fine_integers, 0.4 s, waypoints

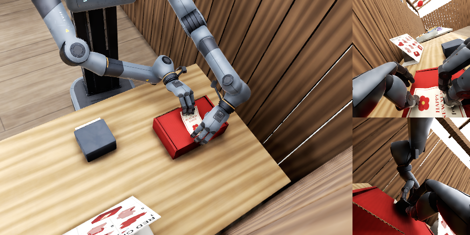R 608 181 112, 76 6 -65, 65 4 76, 0, tips 16 39 123, 24 50 125, 6 51 123, -13 47 119. L 701 170 102, -5 -35 -94, -59 77 -25, 33, tips 18 -23 124, 26 -72 124, 6 -73 125, -15 -72 121. Base. Camera 1091 -253 1055, -42 33 -84, 41 90 14
60809,18137,11151,16624,17785,8211,0,1627,3918,12284,2371,4981,12456,560,5095,12262,-1259,4685,11894,70080,17022,10197,8968,-28024,4782,3313,1800,-2273,12356,2583,-7218,12430,560,-7253,12493,-1487,-7247,12092,0,0,0

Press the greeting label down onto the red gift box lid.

60883,18231,11237,16621,17839,8193,0,1528,3918,12284,2371,4882,12456,560,4995,12262,-1289,4664,11885,70106,17011,9514,8961,-27989,4854,3798,1390,-1745,12382,2590,-7183,12473,560,-7248,12497,-1521,-7227,12095,-4,0,1
